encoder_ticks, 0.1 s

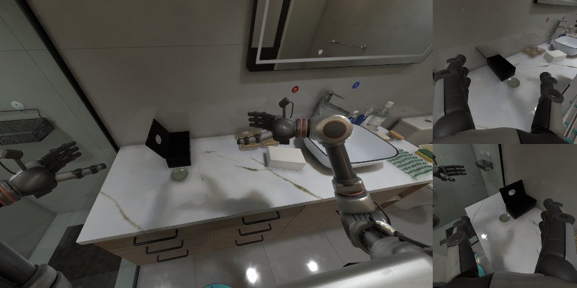R joints 21 37 4 120 -94 71 -113, 518 -195 416, 52 80 -29, 83 -55 -4, 126, tips 0 -75 145, 23 74 147, 0 74 147, -23 74 147. L joints 11 12 35 141 73 -92 67, 513 347 372, 77 -60 -21, -62 -78 -3, 126, tips 0 76 145, 23 -74 147, 0 -74 147, -23 -74 147. Torso joints 782. Base. Head -10 42. Camera 132 -14 718, 73 -13 -67, -17 -99 0
2288,2467,2096,3416,982,2855,761,126,0,-75,145,23,74,147,0,74,147,-23,74,147,2173,2189,2446,3654,2879,1001,2813,126,0,76,145,23,-74,147,0,-74,147,-23,-74,147,782,0,0,2048,1935,2528

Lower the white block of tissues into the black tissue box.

2277,2464,2098,3416,981,2852,752,126,0,-75,145,23,74,147,0,74,147,-23,74,147,2165,2183,2448,3652,2878,1004,2801,126,0,76,145,23,-74,147,0,-74,147,-23,-74,147,807,0,0,2048,1935,2528
